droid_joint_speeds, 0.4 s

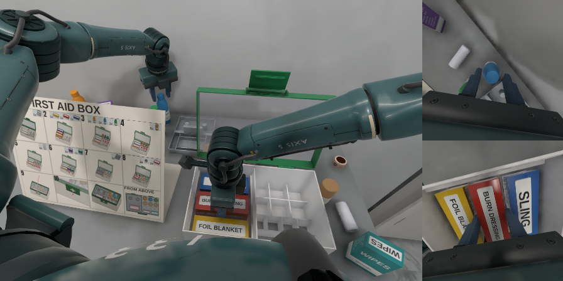R joints 100 -8 -120 96 -84 58 -5, 332 86 76, 1 0 -100, 97 26 1, 48. L joints 97 39 -122 55 -84 65 -112, 617 418 125, 16 21 -97, 77 -63 -1, 42. Torso joints 426. Base. Head 21 47. Camera 104 28 553, 64 24 -73, 36 -93 0

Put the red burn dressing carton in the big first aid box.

[-0.03, -0.01, -0.03, -0.02, -0.03, -0.02, 0.01, 0.60, 0.00, 0.00, 0.00, 0.00, 0.00, 0.00, 0.00, 0.61, 0.000, 0.000, 0.000, 0.000, 0.00, 0.00]
